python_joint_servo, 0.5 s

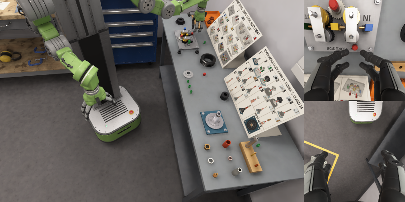R joints -6 -39 96 55 120 148 35, 430 -160 974, 0 0 -100, 0 100 0, 126, tips 18 -74 147, 18 74 147, -18 74 147, -18 -74 147. L joints 87 40 8 49 41 -120 -74, 106 760 863, 0 -1 -100, -89 45 0, 26, tips 18 21 147, 18 -21 147, -18 -21 146, -18 21 147. Torso joints 746. Base. Camera 950 -231 1761, -45 32 -83, 56 83 2
right.servo_j([-0.100, -0.675, 1.680, 0.963, 2.092, 2.588, 0.617])
right.gripper.move(0.126)
right.move_thumb(0.018, -0.074, 0.147)
right.move_index(0.018, 0.074, 0.147)
right.move_middle(-0.018, 0.074, 0.147)
right.move_ring(-0.018, -0.074, 0.147)
left.servo_j([1.526, 0.690, 0.140, 0.858, 0.712, -2.089, -1.285])
left.gripper.move(0.026)
left.move_thumb(0.018, 0.021, 0.147)
left.move_index(0.018, -0.021, 0.147)
left.move_middle(-0.018, -0.021, 0.146)
left.move_ring(-0.018, 0.021, 0.147)
torso.move(0.746)
base.move(0.000, 0.000, 0.000)

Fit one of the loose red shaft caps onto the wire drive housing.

left.servo_j([1.531, 0.672, 0.123, 0.866, 0.684, -2.031, -1.322])
left.gripper.move(0.025)
left.move_thumb(0.018, 0.020, 0.147)
left.move_ring(-0.018, 0.022, 0.147)
